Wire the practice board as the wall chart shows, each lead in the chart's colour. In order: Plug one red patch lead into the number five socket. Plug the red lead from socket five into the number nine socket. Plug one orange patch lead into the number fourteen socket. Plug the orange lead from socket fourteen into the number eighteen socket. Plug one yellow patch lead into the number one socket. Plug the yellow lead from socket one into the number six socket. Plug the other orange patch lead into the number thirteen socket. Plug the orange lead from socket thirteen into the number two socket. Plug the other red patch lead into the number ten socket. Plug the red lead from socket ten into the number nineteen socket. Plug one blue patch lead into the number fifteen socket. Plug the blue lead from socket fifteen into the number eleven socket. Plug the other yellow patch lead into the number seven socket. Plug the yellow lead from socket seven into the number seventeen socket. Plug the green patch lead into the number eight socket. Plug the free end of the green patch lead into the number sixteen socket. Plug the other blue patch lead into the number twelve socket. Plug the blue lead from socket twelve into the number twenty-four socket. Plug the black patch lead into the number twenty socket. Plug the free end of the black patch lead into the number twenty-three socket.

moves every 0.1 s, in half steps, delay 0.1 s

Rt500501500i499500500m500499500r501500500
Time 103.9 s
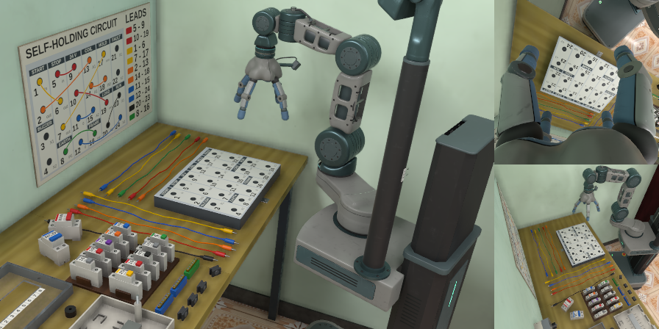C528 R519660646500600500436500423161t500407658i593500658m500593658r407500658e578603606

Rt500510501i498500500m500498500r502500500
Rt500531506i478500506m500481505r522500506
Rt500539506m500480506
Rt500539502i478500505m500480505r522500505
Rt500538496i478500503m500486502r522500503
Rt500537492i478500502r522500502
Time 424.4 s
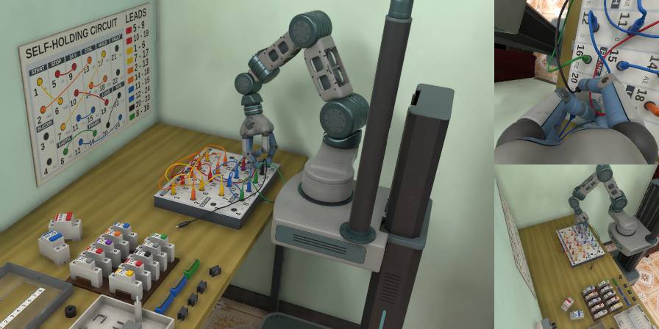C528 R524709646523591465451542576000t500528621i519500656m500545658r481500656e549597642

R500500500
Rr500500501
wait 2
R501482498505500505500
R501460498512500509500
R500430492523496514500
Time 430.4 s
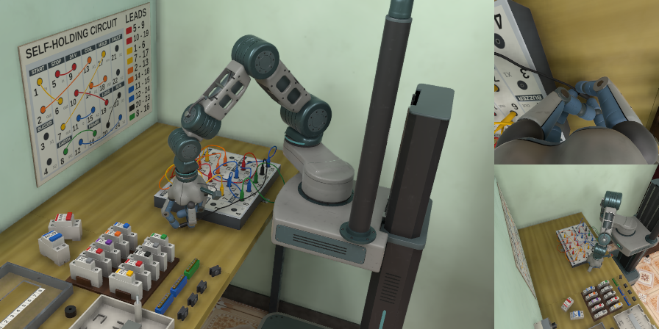C528 R471723579507599514403510477000t500528621i510500657m500542658r490500657e509605593

hold
R501486502500502500500
R504466507500504500500
R509434515498512499500m500500501
R510410523496520501500m500502501
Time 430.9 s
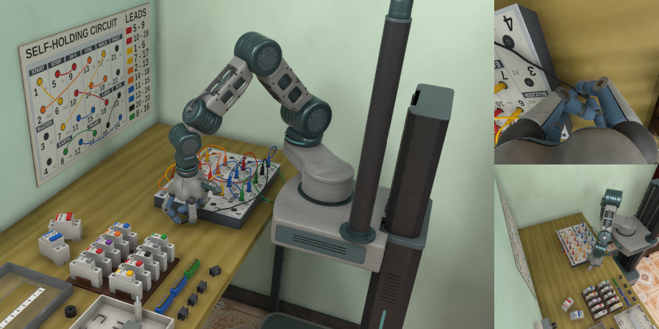C528 R472716581507599513402510481000t500528621i510500657m500540657r490500657e513601596

R514394533495528503500m500503502
R520392542498534501500m500502501
R527404555498538501500m500501500
R532424568498538501500m500499499
R541454585498538501500
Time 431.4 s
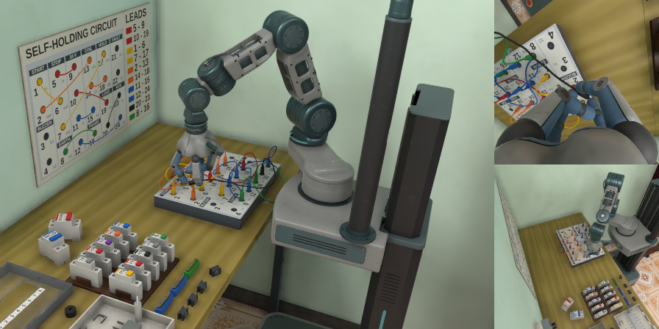C528 R478691593507599507401506511000t500528621i510500657m500542658r490500657e532590610

R548478600498538501500
R552492609498536501500
R553498611499536504500
R553500611499538504500
R555500612499538504500
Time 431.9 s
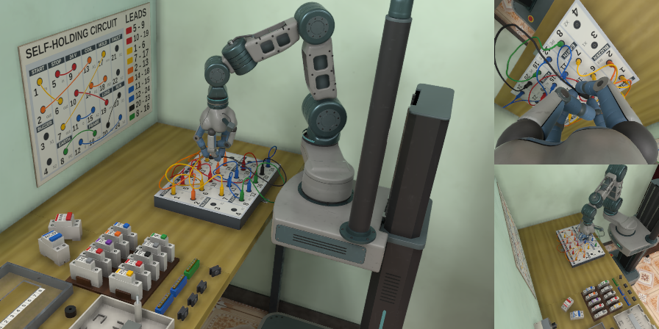C528 R492688621506600502410504544000t500528621i510500657m500541658r490500657e551587620

R553500611499536504500
R555500612499536504500
R555500612501536504500
R554502609501536504500e532508519
R550508600501536502500
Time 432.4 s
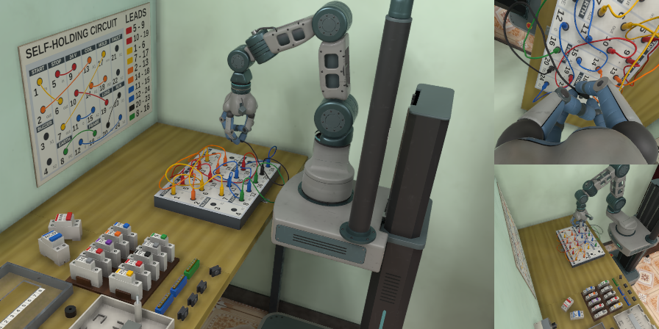C528 R506688651502600500430502571000t500528621i510500657m500541658r490500657e562587625

R545514588501532502500
R529516563501524502500
R519516538501516502500
R508510517
R503504505
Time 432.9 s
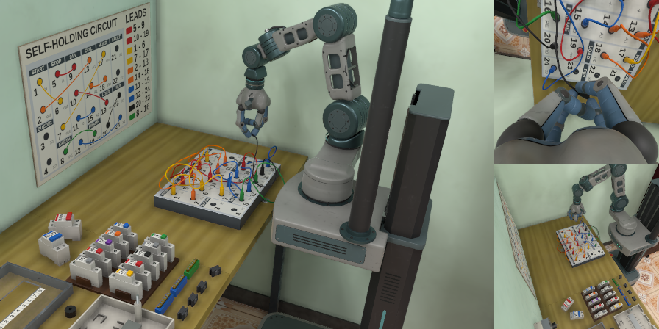C528 R514691666500600500445500584000t500528621i510500657m500541658r490500657e564589630

hold
hold
hold
hold
hold
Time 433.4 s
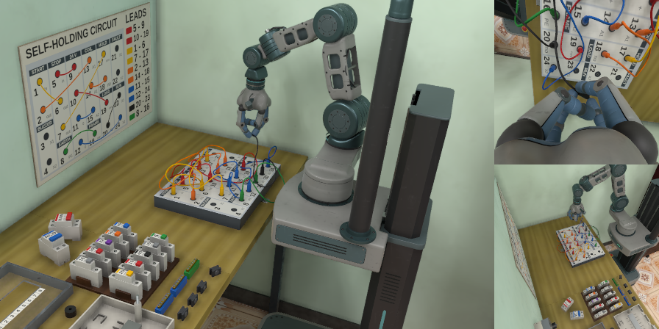C528 R514692666500600500445500584000t500528621i510500657m500541658r490500657e564589629

R504498493486500490500
R508500484470500480500
R512502478456500472500
R517504474447500465500
R522506473446500463500
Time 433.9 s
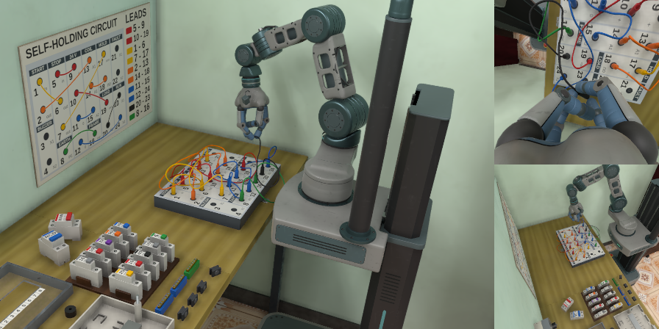C528 R517691660518594472448534579000t500528621i510500657m500541658r490500657e553593640

R519514474449500466500
R515536481464500478500
R509558488482500489500
R506560491
R503552497e492530514
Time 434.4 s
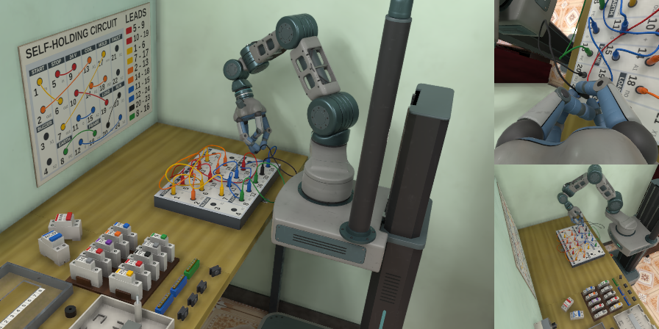C528 R521701655534579448457562566000t500528621i510500657m500541658r490500657e540604654

R500538500
R500526500
R498516499
R498510501
R496504507
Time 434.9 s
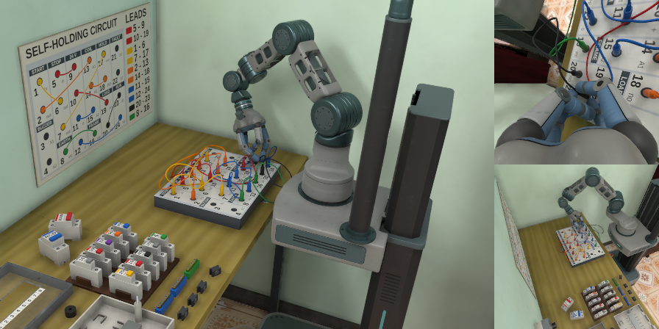C528 R521708655534579449457561566000t500528621i510500656m500541658r490500657e539608656

R493500511
R491500512
R491500512
R490500514
R490500516
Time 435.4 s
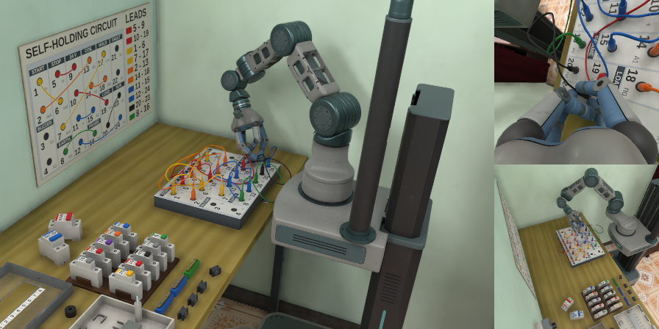C528 R519708659534579449456561566000t500528621i510500656m500542658r490500657e537609658

R490502514
R493502511
R494502507
R494502507498500499500
R496500507497500497500
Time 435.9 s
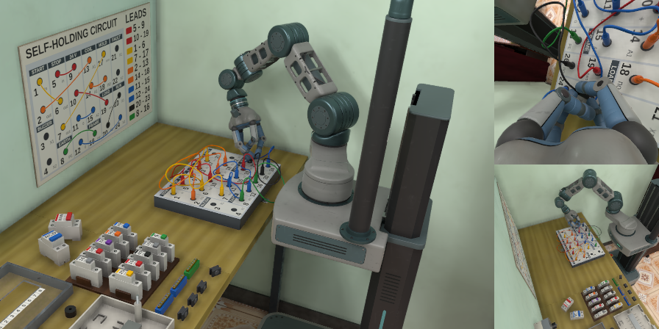C528 R517708661534579448457562566000t500528621i510500656m500541657r490500657e535611660

R496498509493500494500
R491498512487500493500
R488498515486500492500
R488498515489500493500
R490500516493500494500
